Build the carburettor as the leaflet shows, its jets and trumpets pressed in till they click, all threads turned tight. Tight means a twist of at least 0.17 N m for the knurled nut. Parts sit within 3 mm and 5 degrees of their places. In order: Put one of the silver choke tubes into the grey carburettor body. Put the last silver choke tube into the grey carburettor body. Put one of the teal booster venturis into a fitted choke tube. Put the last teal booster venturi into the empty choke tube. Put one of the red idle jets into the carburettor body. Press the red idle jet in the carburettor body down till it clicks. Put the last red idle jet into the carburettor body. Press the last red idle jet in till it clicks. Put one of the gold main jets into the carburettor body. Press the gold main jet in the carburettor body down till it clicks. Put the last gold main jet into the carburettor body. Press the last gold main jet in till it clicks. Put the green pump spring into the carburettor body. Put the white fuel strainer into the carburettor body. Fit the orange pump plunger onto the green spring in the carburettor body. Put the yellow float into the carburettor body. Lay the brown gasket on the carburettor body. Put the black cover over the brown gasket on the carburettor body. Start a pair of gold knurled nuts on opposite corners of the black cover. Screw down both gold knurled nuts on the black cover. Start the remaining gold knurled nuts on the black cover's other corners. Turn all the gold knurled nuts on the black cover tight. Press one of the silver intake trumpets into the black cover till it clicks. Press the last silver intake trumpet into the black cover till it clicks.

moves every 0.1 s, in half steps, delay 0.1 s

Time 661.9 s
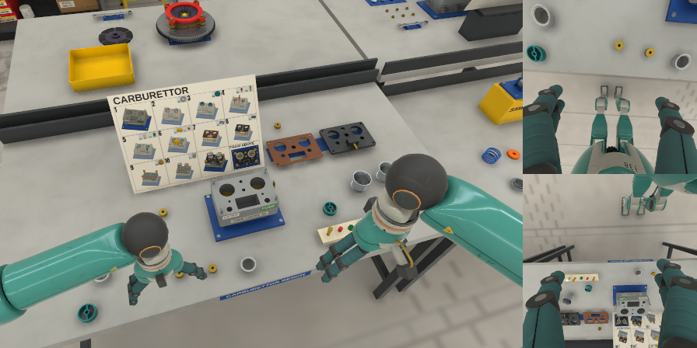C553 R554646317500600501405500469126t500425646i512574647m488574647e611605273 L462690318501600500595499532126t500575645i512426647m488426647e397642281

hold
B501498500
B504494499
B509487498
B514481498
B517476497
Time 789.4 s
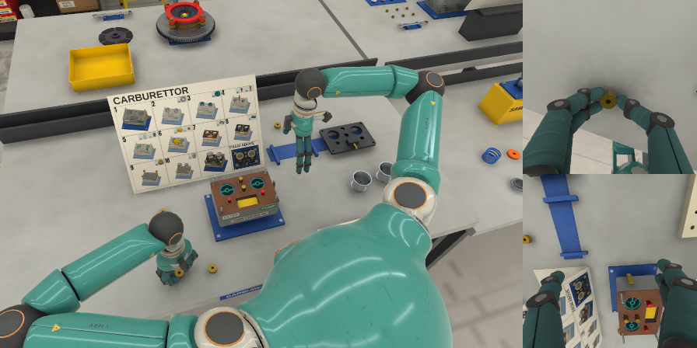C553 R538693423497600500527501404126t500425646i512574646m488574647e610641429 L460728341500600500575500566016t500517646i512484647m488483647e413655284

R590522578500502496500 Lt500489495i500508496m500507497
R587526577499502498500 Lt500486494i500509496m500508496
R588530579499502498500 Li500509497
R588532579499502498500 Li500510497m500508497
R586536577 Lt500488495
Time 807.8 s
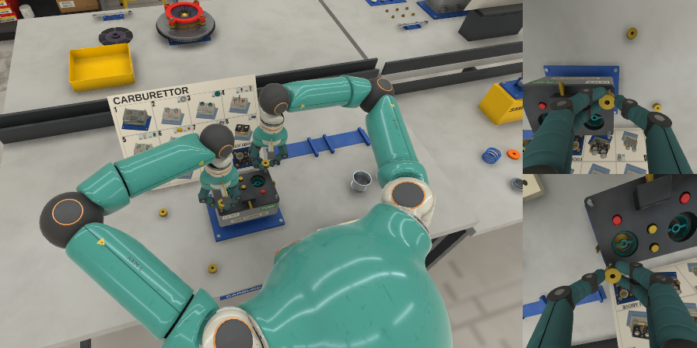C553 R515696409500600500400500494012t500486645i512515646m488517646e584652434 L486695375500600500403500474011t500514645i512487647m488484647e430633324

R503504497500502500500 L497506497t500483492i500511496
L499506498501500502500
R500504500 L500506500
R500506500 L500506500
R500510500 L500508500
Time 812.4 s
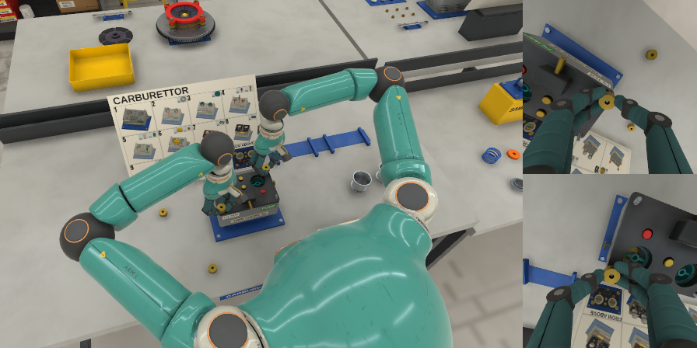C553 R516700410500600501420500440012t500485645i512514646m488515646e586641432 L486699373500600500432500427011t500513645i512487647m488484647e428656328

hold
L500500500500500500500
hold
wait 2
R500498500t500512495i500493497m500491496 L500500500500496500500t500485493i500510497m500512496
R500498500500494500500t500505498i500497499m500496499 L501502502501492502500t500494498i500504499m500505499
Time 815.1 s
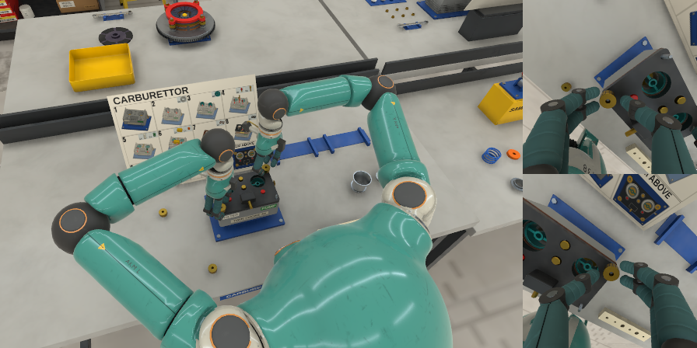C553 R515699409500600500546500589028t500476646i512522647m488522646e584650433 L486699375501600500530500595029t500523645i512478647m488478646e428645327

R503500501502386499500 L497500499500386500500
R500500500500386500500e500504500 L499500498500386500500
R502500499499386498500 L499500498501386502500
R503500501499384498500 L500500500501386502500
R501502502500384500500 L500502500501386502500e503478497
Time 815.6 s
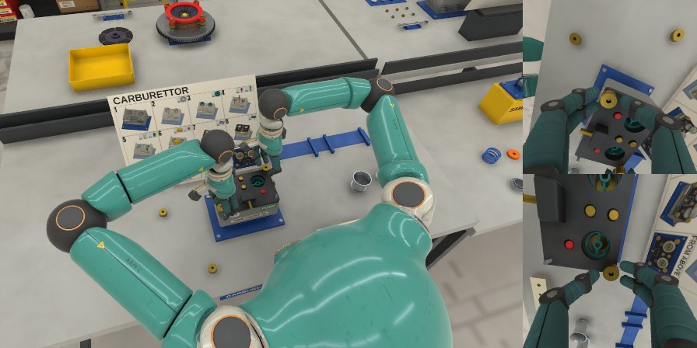C553 R515699409500600500443500582028t500476646i512522647m488522646e584652434 L486699375500600500429500571029t500523645i512478647m488478646e428641326

R499502503500386500500t500505500i500495500m500496500 L499504498500386500500t500496500i500504500m500504500
R501504502500386500500t500506500i500494500 L499504498500386500500i500505500
R501504502500394500500t500506500i500494500m500495500e503504501 L499504498500392500500t500496500i500505500m500504500
R501502502500434500500t500506500i500494500m500495500 L500500500500434500500t500496500i500505500m500504500
R501500502500478500500t500506500i500494500m500495500 L500500500500478500500t500496500i500505500m500504500
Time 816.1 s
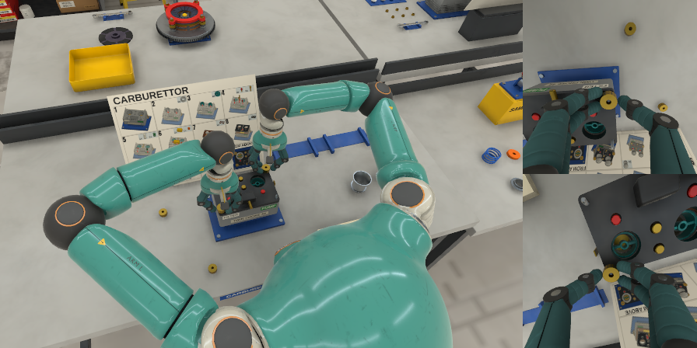C553 R515700409500600500401500489019t500482646i512517647m488518646e584655434 L486700375500600500404500472021t500520645i512482647m488481646e429637325

Rt500503498i500497498m500498499 L500500500t500496500i500505500m500504500
R500500500t500509495i500492496m500494497 Lt500501500i500500499m500504500
Rt500515493i500488495m500489496 Li500500499m500505500
Rt500516493i500487495m500489496 Lt500496498i500505498m500502499
Rm500489496 Lt500489496i500510497m500506497
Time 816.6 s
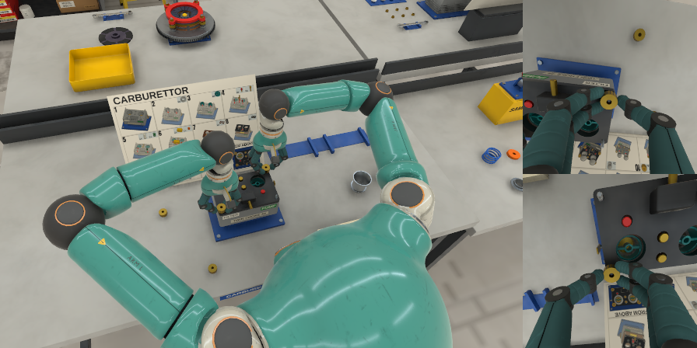C553 R516700409500600500402500479014t500484645i512515647m488516646e584655434 L486700375500600500407500463017t500519646i512484647m488486647e429637325

Ri500487495 Lt500487496i500511497m500507497
Lm500508497
R498496501
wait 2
R499496498502546499500 L501500502500546500500
R499496498502592499500 L499502503500592500500
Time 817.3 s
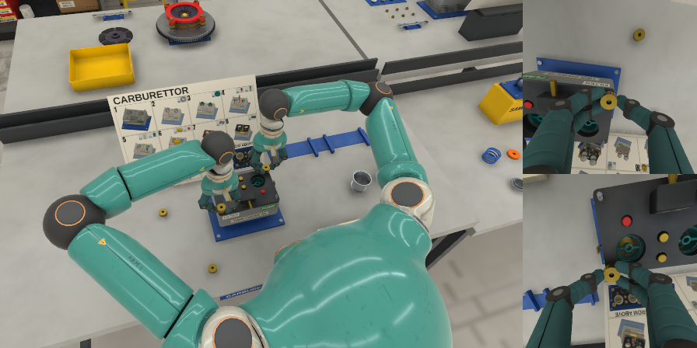C553 R515700409500600500400500493013t500485645i512514646m488515646e584655434 L486700375500600500403500477013t500516645i512486647m488487646e429637325

R499496498500608500500t500512495i500490496m500492497 L499502503499608498500e499512503
R497496499498610501500t500513495i500489496m500491497 L502502504500610500500t500488495i500512496m500508497
R497496499500610500500t500515493i500488495m500490496 L502502504500610500500t500486494i500513495m500509496
R497496499500610500500 L501500502500610500500t500485493i500514494m500511496
R497496499500610500500 L503500501500608500500
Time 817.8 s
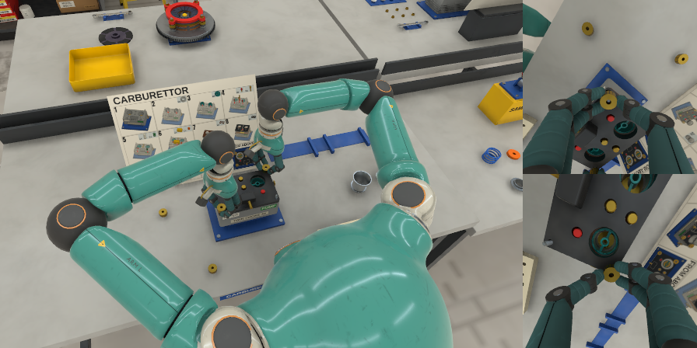C553 R515700409501600500435501576013t500485645i512514646m488515646e584653434 L486700375500600500423500564013t500516645i512485647m488487646e429640326

R497496499500610500500e502484499 L503500501500608500500
R498496501500610500500 L503500501497610499500t500487495i500513495m500509497
R498496501500610500500 L503500501497610499500t500486494i500514494m500511496
R498496501500610500500 L503500501500610500500t500490496i500511496m500507497e498506501
R498496501500610500500 L502500499500610500500t500489496i500512496m500509497
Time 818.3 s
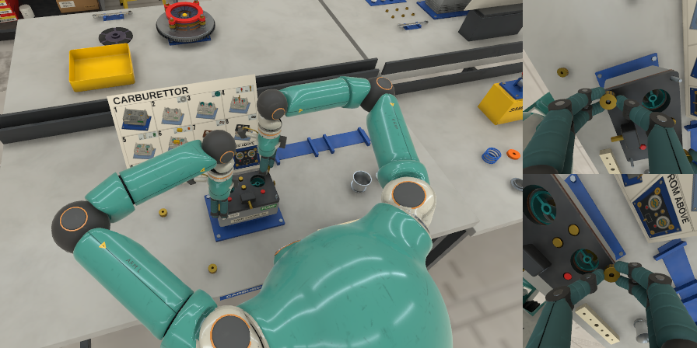C553 R515700409501600499534501594013t500485645i512514646m488515646e584651433 L486700375500600499516501599012t500515645i512485647m488486646e429645327

R499496503500610500500 L502500499499610498500t500487495i500514495m500510496
R499498503500610500500 L502500499499610498500t500489495i500512495m500509496
R499498503502610499500e504484498 L501500497500610500500t500490496m500508497
R501496502500610500500 L499500498500610500500t500488495i500513495m500509497
R501496502500610500500 L499500498499610498500t500490496i500511496m500507497
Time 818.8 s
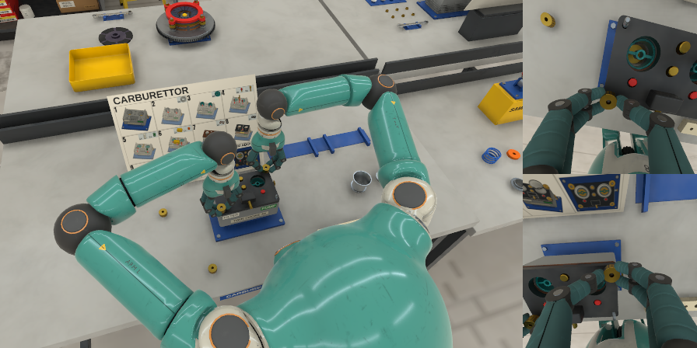C553 R514700409500600499600500508013t500485645i512514646m488515646e585648433 L487700374500600500597500525013t500516645i512486647m488486646e428648328

R501498502500610500500 L499500498499610498500
R503498501500610500500 L499500498498610501500
R503496501500610500500e504486498 L500500500498610501500m500507498
R503498501500610500500 L498500501499608498500e500504500
R502498499500610500500 L497500499499608498500t500489496
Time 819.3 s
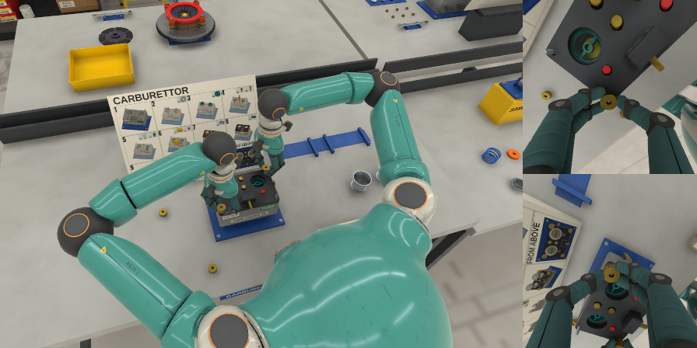C553 R515700410499600500565500424012t500485645i512514646m488515646e585646433 L486700374500600500577500437013t500516645i512486647m488486646e428652328

R502498499499610498500 L498500501500610500500
R502498499499608498500 L498500501499610498500t500489496m500506498
R504496498500610500500 L498500501499610498500
R503496497500610500500 L498500501500610500500t500486494i500512495m500508497
R501498497500610500500e501484497 L498500501500610500500t500485494i500513495m500509497
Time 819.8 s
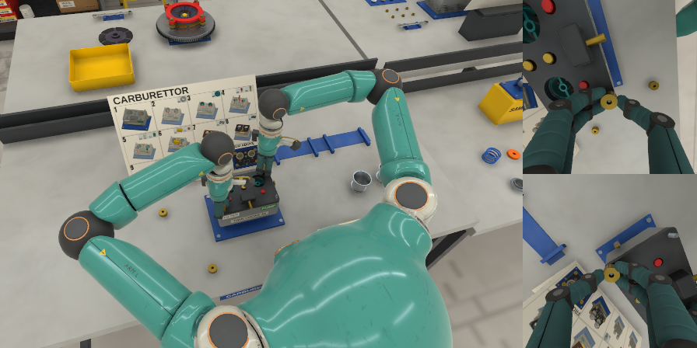C553 R515700410500600500457500410012t500485645i512514646m488515646e586643433 L486700374500600500474500403013t500516645i512486647m488487646e428655328

R501498497500602500500 L499500503498602501500t500484493i500514494m500509496e502502504
R501496497500564500500 L499500503500564500500
L498500501500522500500
hold
R499498498500500500500
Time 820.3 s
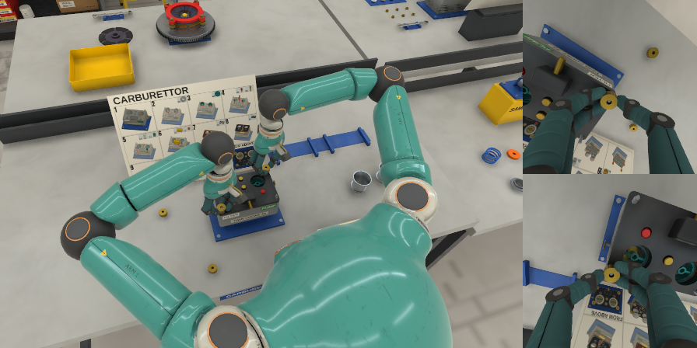C553 R515700410500600500419500441012t500485645i512514646m488515646e586641432 L486700374500600499431500428012t500516645i512486646m488487646e428655328

hold
Rt500511496i500491497m500493498 Lt500488495i500510496m500507497
R499496498500498500500t500504499i500497499m500497499 L501500502500496500500t500496499i500504499m500502499
R500496500500492500500t500499500i500501500m500501500 L501500502500492500500t500501500i500499500m500499500
R500496500500478500500t500498500i500502500m500502500 L500500500501478502500t500502500i500498500m500498500
R500496500500458500500t500497500i500503500m500503500 L500500500501458502500t500503500i500497500m500497500
R498496501500426500500t500497499i500504499m500504499 L500498500502426499500t500504500i500496500m500496500
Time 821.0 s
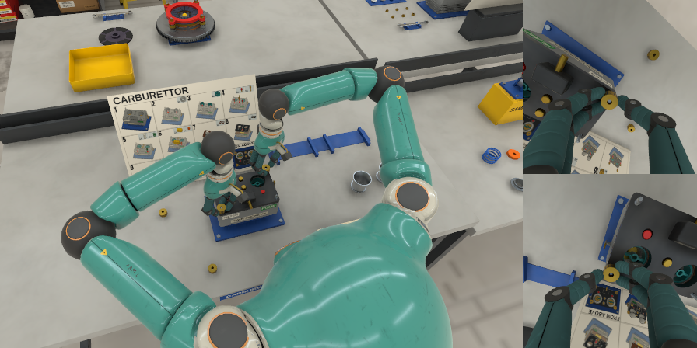C553 R515700410500600500424500435017t500482646i512516647m488517646e586641432 L486700374500600499437499423016t500518646i512485647m488486646e428655329

R498498501500400500500t500496499i500505500m500505500 L500498500502398499500t500505500i500493500m500494500
R498498501499388498500t500497500m500503501 L501498497501388502500i500495500
R498498501502386499500m500502501e496506502 L502498499501386502500t500501500e503484501
R498500501502386499500 L503498501500386500500m500498501
R498500501500386500500t500499500i500501500 L502498499500386500500
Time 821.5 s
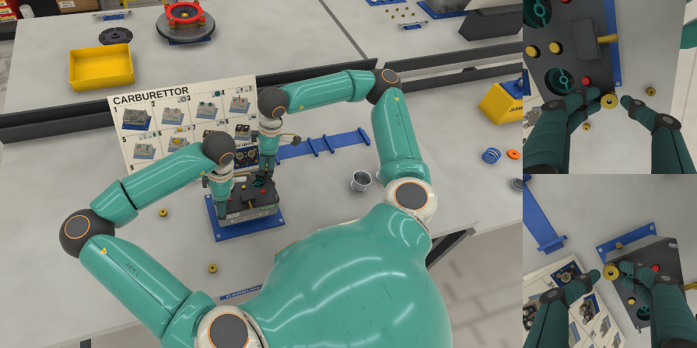C553 R515699410500600500505500400026t500478645i512521647m488522647e585644433 L486699374499600500522500402028t500524646i512478647m488479646e428653328

R497500499500386500500 L502500499501386502500
R499500498500386500500e498506501 L501498502501386502500e502482499
R499500498500386500500 L502498504503386501500
R499500498500386500500 L501500502503384501500
R501500497500386500500 L501500502500386500500
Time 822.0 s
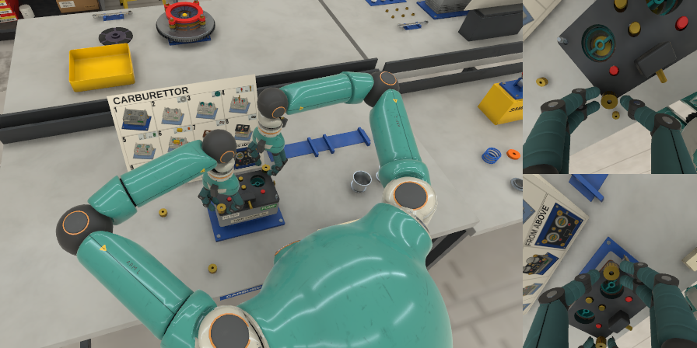C553 R514699410499600500591501458028t500477645i512522647m488522647e585646433 L487699375499600499597500475028t500523646i512478647m488478647e428649328

R499500498500386500500e498504501 L498500501500386500500
R502500499502384499500 L498500501501386502500e501482497
R502500499502384499500 L500500500501386502500
R502500499500386500500 L499498503503386501500
R502500499500386500500 L498500501500386500500
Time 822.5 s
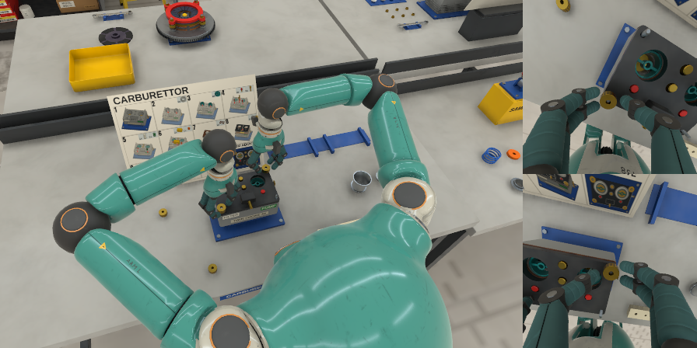C553 R515699409500600500579500561028t500477645i512522647m488522647e584649433 L487699375500600499567501574028t500523646i512478647m488478647e429646328

R500498500500386500500 L498500501500384500500
R502500499499386498500e498506501 L498500501501384502500e503480497
R502500499500386500500 L499500498501386502500
R502500499500386500500 L499500498502386499500
R502502499502384499500 L497500499501386502500
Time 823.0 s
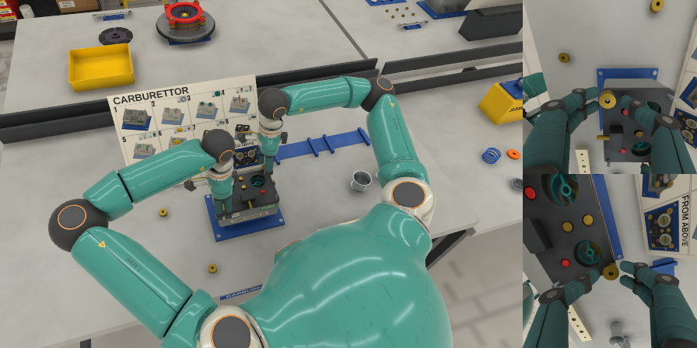C553 R515699409500600500483500599028t500477645i512522647m488522647e584651434 L486699375500600500465500594028t500523646i512478647m488478647e429642326

R501500502502386499500e500504500 L497500499501386502500
R501500502500386500500 L500500500501386502500
R501502502500386500500t500504500i500496500m500496500 L499502498500386500500t500495500i500504500m500505500e503482497
R501506502499386498500t500505500i500495500m500495500 L501504497500386500500i500505500m500506500
R499504503499394498500i500495500m500495500 L501502497500394500500t500495500i500505500m500506500
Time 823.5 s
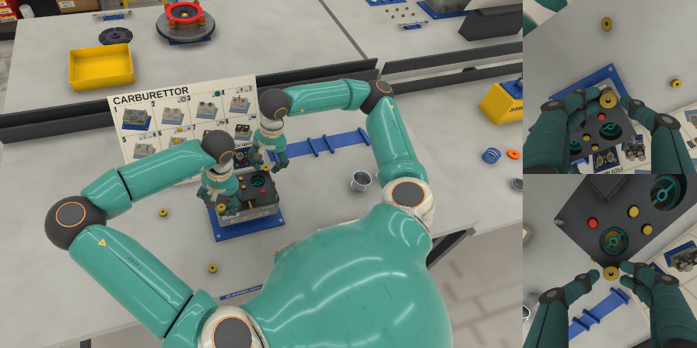C553 R515699409500600500405500530027t500478645i512521647m488521647e584654434 L486699375500600500401500513026t500522646i512479647m488479647e429638325

R499500503500434500500t500505500i500495500m500495500e502498499 L500500500500434500500t500495500i500505500m500506500
R500500500500476500500t500505500i500495500m500495500 L500502500500476500500t500499500i500505500m500506500
Rt500499500i500499500m500495500 Lt500497499i500502499m500503499
Rt500503499i500497499m500498499 Lt500491496i500506497m500507497
Rt500510496i500492497m500493497 Lt500484494i500511496m500512495
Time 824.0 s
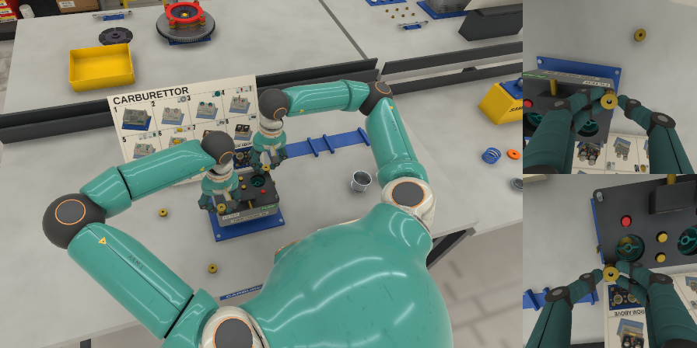C553 R515700409500600500402500479015t500483646i512516647m488514647e584655434 L486700375500600500408500462015t500518646i512485647m488486647e430636325

Rt500513495i500490496m500492496 Lt500483493i500512496m500512495
R500500500501508502500m500491497 L500498500500508500500t500484494
R500498500501546502500i500490497 L500500500500548500500i500513495
R499496498500588500500t500513495 L501502502500588500500
R497496499500606500500i500489496 L503502501500606500500m500510496
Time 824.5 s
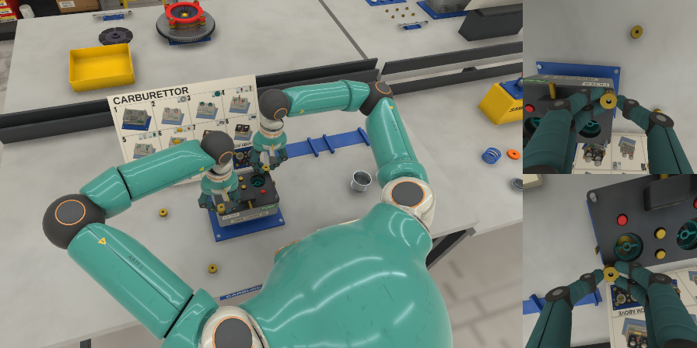C553 R515700409500600500400500494013t500484645i512515647m488513646e584655434 L486700375500600500403500477012t500515645i512485647m488489646e429637325

R497496499500610500500m500490496 L503502501499610498500
R497498499500610500500t500515494i500488496m500489496 L502502499497610499500t500486494i500512495m500508497e500510504
R497498499500610500500t500517493i500487495m500488495e497486499 L502502499500610500500t500485493i500514495m500509496
R498498501500610500500i500490496 L502500499500610500500t500487494i500513495m500504498
R498500501502610499500i500490495m500489495 L502498499499610498500t500487494i500511496m500506498
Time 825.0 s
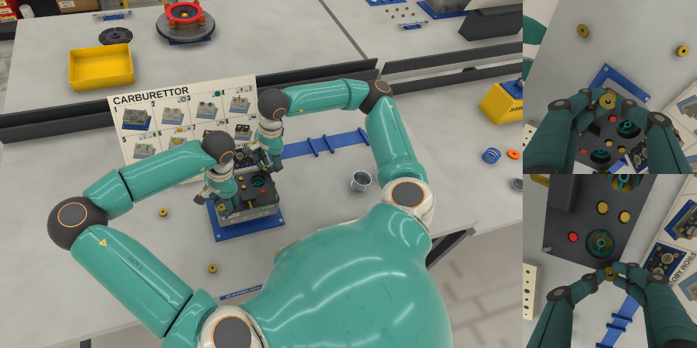C553 R515699409500600500452500588004t500489643i512510646m488511646e584652434 L486700375500600500438500578004t500512644i512487646m488494644e429641327

R500506500500610500500i500491496 L502498499499610498500
R501510502500610500500 L501498497500610500500
R501510502499610498500e502492499 L499498498500610500500
R500510500499610498500e502490499 L499498498499610498500
R500510500501610497500e500494500 L497498499500610500500
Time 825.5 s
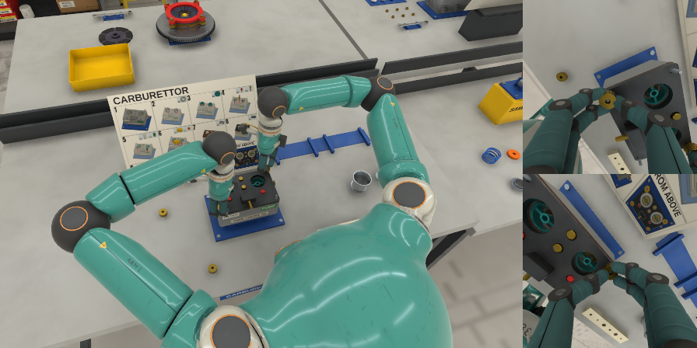C553 R515698409500600499543501590004t500490643i512510645m488512646e584650433 L487700375500600500527500596003t500511644i512487646m488495644e429645327

R500510500501610497500e500496500 L497498499500608500500
R500512500500610500500m500489496e502496499 L497498497498608501500
R501514497500610500500e504498500 L495496498497610499500
R501516497499610498500e502496499 L491496499493610499500i500514495
R496512500497610499500t500492506i500505504m500501502 L487496501491610499500t500503503i500504500m500497503
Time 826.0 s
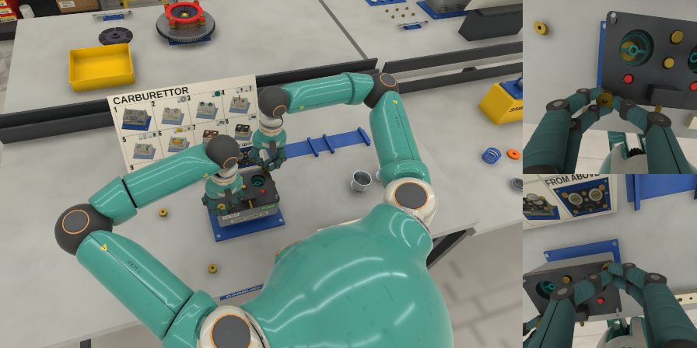C553 R515698410500600500600500507000t500497640i512504643m488510645e585647433 L488700374499600503597500525001t500509642i512483647m488499644e428648328

R495502504500466500500t500493506i500504504m500504502 L499500507501468497500t500505503i500503500m500495504
Rt500495505i500503504 L504500509501420497500t500498499i500508497m500500501
Rt500500502i500499502m500502500 Lt500489495i500511495m500507496
Rt500500501i500500501m500499500 Lt500486494i500513495m500510495
Rt500504498i500497498m500494498 L500502504i500513495
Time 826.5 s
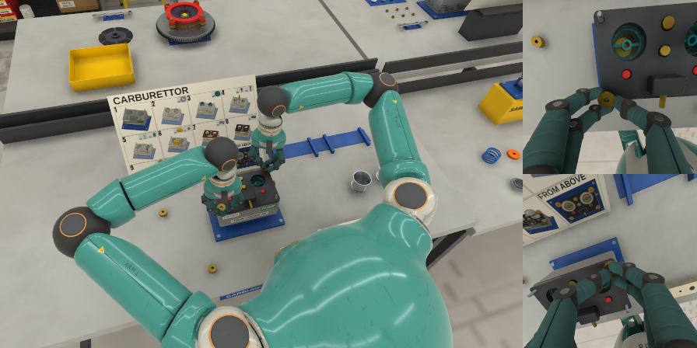C553 R514697409500600500600500501000t500493645i512506646m488513647e584647433 L488700374499600504598500519001t500510643i512484646m488500645e428649327

R502510504t500510495i500492496m500489496 Lt500494498i500508498m500500499
Rt500513493i500490495m500486494 Lt500501500i500502499m500494502
Rt500510495m500488496 Lt500504501i500499500m500489504
Rt500505497i500495498m500489496 Lt500506501i500498500m500488504
Rt500501499 Lt500506500i500497499m500488503
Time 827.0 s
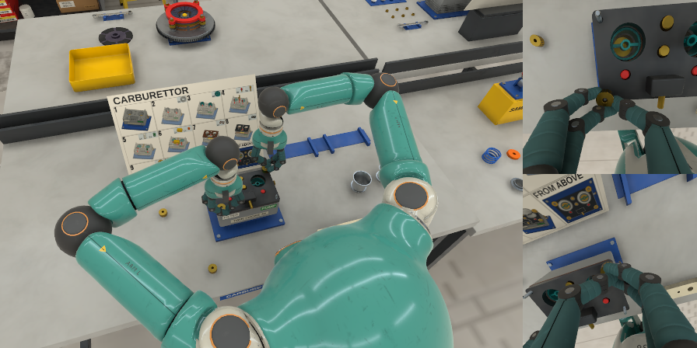C553 R516698409501600500600499501000t500505639i512499642m488507645e585647433 L488700374499600503598501519000t500509643i512481647m488504642e428649327

Rt500501500i500497500m500492497 Lt500512501i500492500m500477503
Lt500512501m500479502
Lt500509502i500498500m500485502
Rt500501500i500497499m500496499 Li500503500
Rt500497502i500501501m500501502 Li500504500
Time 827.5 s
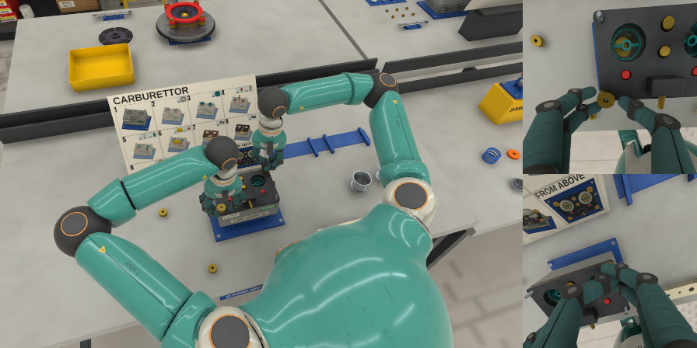C553 R515698410500600500600500501000t500507638i512496642m488498642e585647433 L488700374499600503598500519028t500521644i512473647m488480646e428649327

Rt500487506i500509505m500508505
Rt500487506i500510505 Li500502500
Rt500489505m500507504
hold
Ri500504502
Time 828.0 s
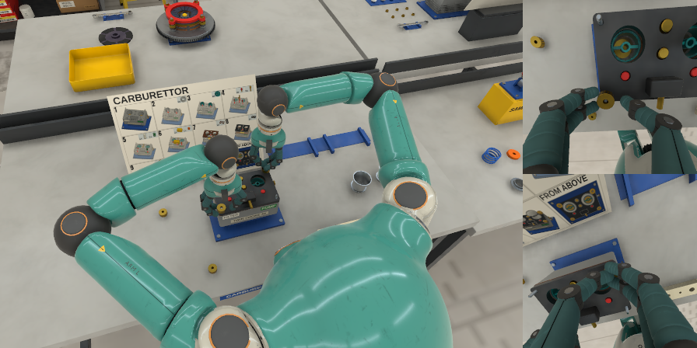C553 R514697410499600500600501501000t500496644i512502646m488503646e584647433 L488700374499600503598500519029t500524645i512477647m488478647e428649327

Rt500509495i500495498m500494497
Rt500517491i500488494m500488494
hold
Rt500509496
Ri500496498m500496498
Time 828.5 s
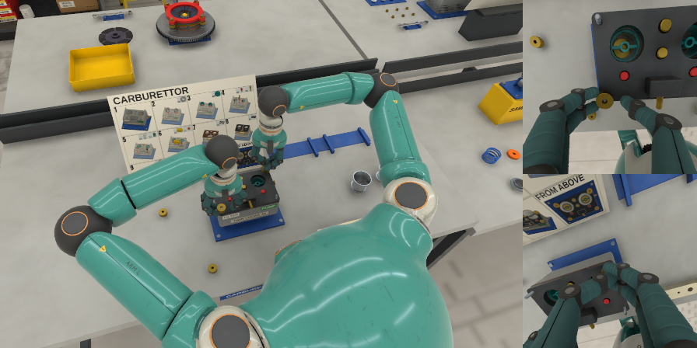C553 R515698410500600500600500501000t500505639i512497643m488497643e585647433 L488700374499600503598500519029t500524645i512477647m488478647e428649327

Rt500498502i500501501m500501501
Rt500490506i500508504m500508504 L496504500496498502500
Rt500486507i500511506m500511506 L490502502494498500500t500499500i500502500m500502500
Rt500488506 L493502503494500500500t500495500i500505500m500505500
Rt500497500i500503501m500503501 L496502502i500505500m500505500
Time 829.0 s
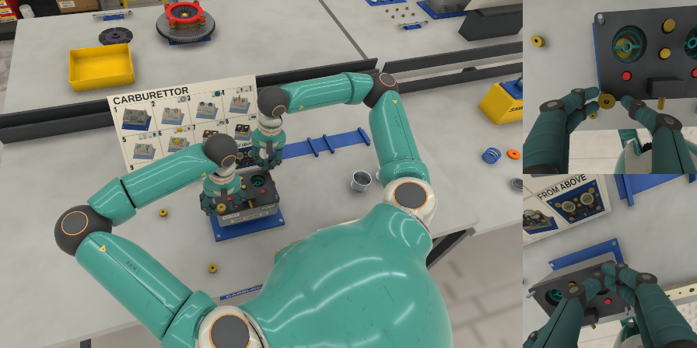C553 R514697410500600500600500501000t500499643i512500645m488500645e585647433 L487700375500600501598500520029t500524645i512478647m488478647e428649328

Rt500500499i500502500m500501500 Lt500495500i500505500m500505500
R504510500t500497500i500504501m500504501 L498502501500498500500t500495500i500505500m500505500
Rt500504497i500498499m500498499 Lt500495500i500505500m500505500
Rt500512493i500491496m500491496 Lt500495500i500505500m500506500
Rt500513493i500491495m500491495 Lt500495500i500506500m500506500
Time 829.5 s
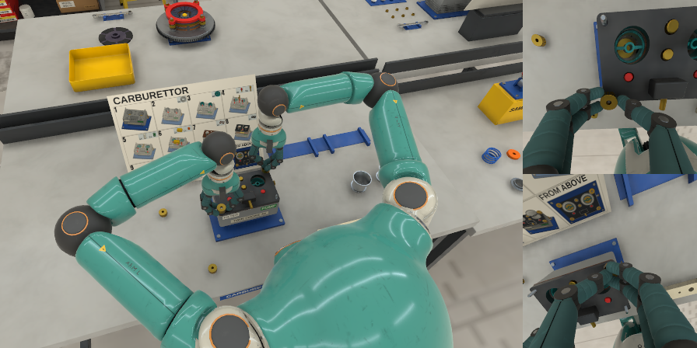C553 R515697410500600500600500501000t500495643i512503646m488503646e585647433 L486700375500600500598500520017t500518645i512484647m488484647e428649328

Rt500507496i500494497m500494497 Lt500495500i500506500m500506500
Rt500496502i500502501m500502501 Lt500495500i500506500m500506500
Rt500488506i500509505m500509505 Lt500495500i500506500m500501500
Rt500489505 Lt500499499i500504499m500501499
Lt500495498i500504498m500506498
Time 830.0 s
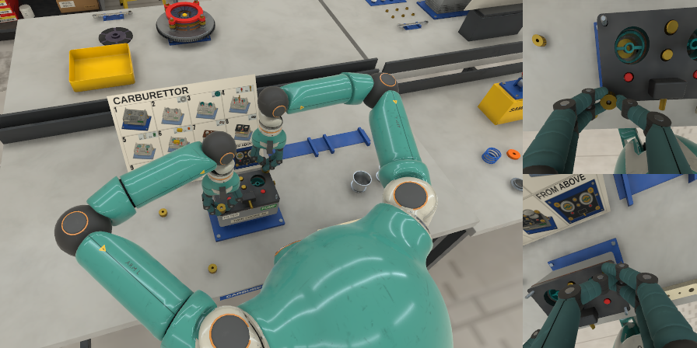C553 R515698410500600500600500501000t500502640i512498644m488498644e585647433 L487700375500600500598500520007t500514646i512490648m488489648e428649328

Rt500497501 Lt500491496i500507497m500509497
Rt500504497i500497499m500497499
Rt500511493i500492496m500492496 Lt500491497
Ri500491496
Rt500506497i500494497
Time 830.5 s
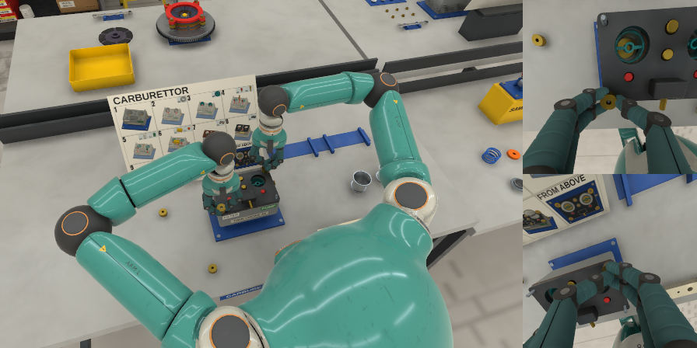C553 R515697410500600500600500501000t500499640i512502646m488502646e585647433 L487700375500600500598500520005t500513646i512491647m488491647e428649328

Rt500501499i500498499m500498499
Rt500493503i500505502m500504502 Li500507497m500508497
Rt500488505i500509505m500509505 Lt500491497i500508497
Ri500509505 Lt500490496m500509497
Rt500496501i500503502m500504502
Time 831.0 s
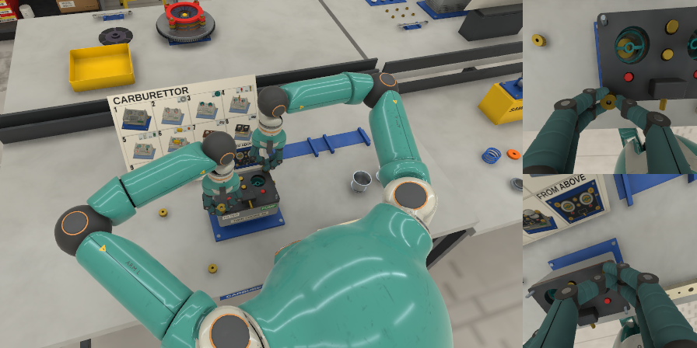C553 R515698410500600500600500501000t500500639i512500645m488500645e585647433 L487700375500600500598500520005t500513646i512491647m488491647e428649328

Rt500505497i500497498m500497498
Rt500503499i500499499m500499499
R498508501t500490502i500510501m500510501
R501506502t500477505i500522503m500522503 Lm500509496
Rt500477504i500522503m500522503
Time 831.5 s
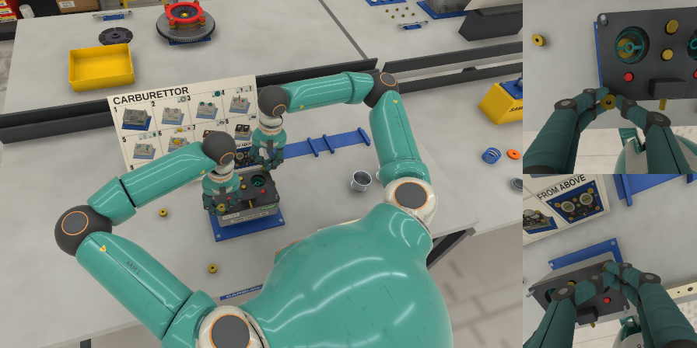C553 R515697410500600500600500501000t500496640i512504646m488504646e584647433 L487700375500600500598500520005t500513646i512491647m488491648e428649328

R503506503i500518502m500518502
Rt500494501i500507500m500508500
Rt500499501m500502499
Rt500501501i500499499m500499499
hold
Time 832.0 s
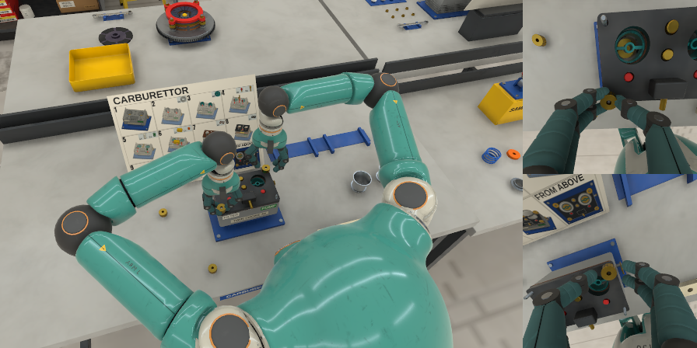C553 R515698410500600500600500501035t500473644i512525648m488525648e585647433 L487700375500600500598500520005t500513646i512491647m488491647e428649328

hold
Rt500501501m500499500
hold
R500502500
R501504502t500501500i500499499m500499499
Rt500501500
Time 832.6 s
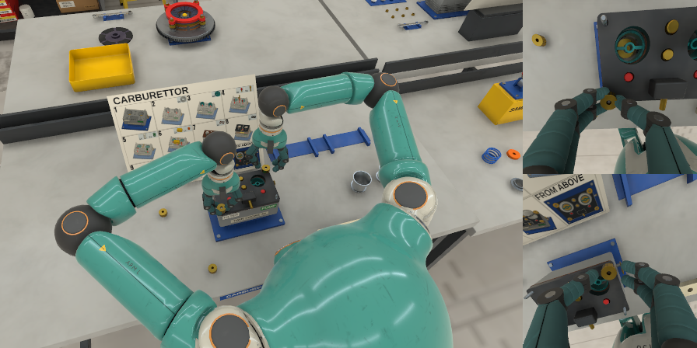C553 R515698410500600500600500501031t500475645i512524647m488524647e585647433 L487700375500600500598500520005t500513646i512491647m488491647e428649328

hold
hold
R497504499
R497510497
R495512498
R496510500
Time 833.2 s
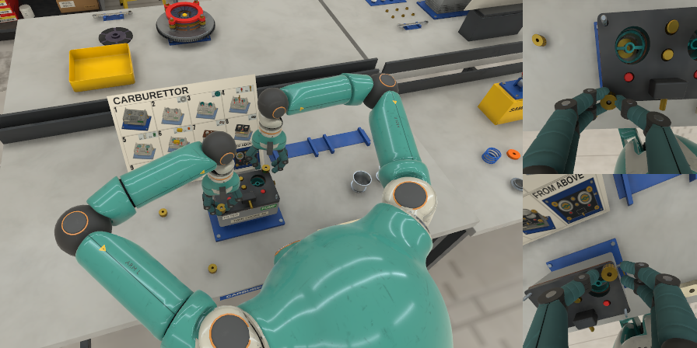C553 R515700410500600500600500501030t500476645i512523646m488523646e585648433 L487700375500600500598500520005t500513646i512491647m488491647e428649328

hold
hold
Rt500504500i500496500m500496500
hold
Rt500505500i500496500m500496500
Rt500504500i500495500m500496500
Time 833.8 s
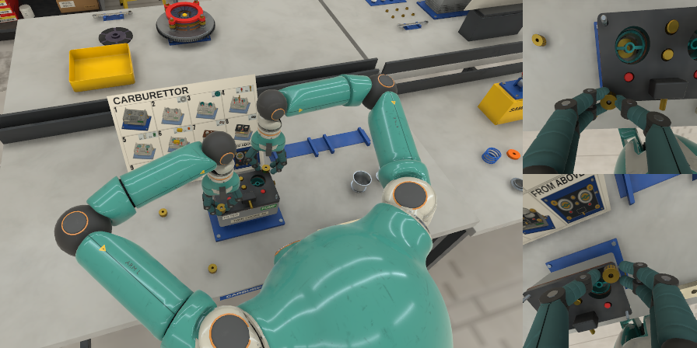C553 R515700410500600500600500501024t500479645i512520646m488520646e584648433 L487700375500600500598500520005t500513646i512491647m488491647e428649328

Rt500504500m500496500
Rt500504500i500495500m500496500
Rt500505500i500495500m500496500
Rt500505500i500495500m500495500
Rt500505500i500495500m500495500
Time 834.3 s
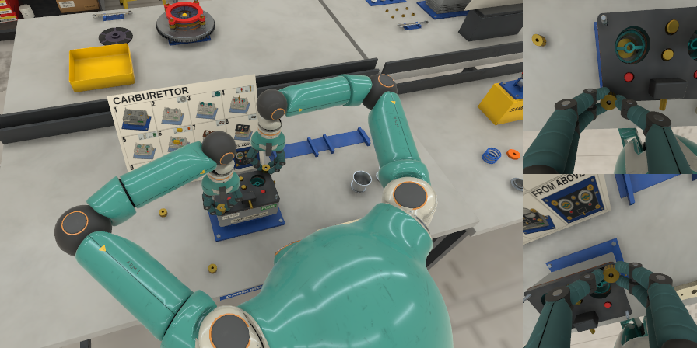C553 R514700410500600500600500501013t500484645i512514647m488515646e584648433 L487700375500600500598500520005t500513646i512491647m488491647e428649328

Rt500505500i500495500m500495500
Rt500501500i500495500m500495500
Rt500504498i500498499m500498499
Rt500507497i500495498m500495498
Rt500512495i500492496m500492496
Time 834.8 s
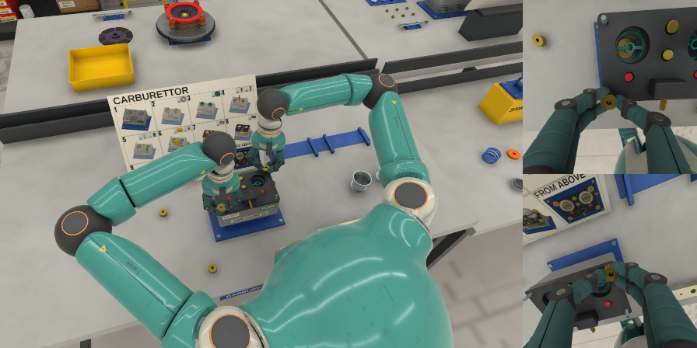C553 R515699410500600500600500501008t500486646i512511647m488512647e584648433 L487700375500600500598500520005t500513646i512491647m488491647e428649328

Rm500491497
Rt500507498i500492497 Lt500492497i500506497m500506497
hold
R497506503500500500500 L497502503m500507497
hold
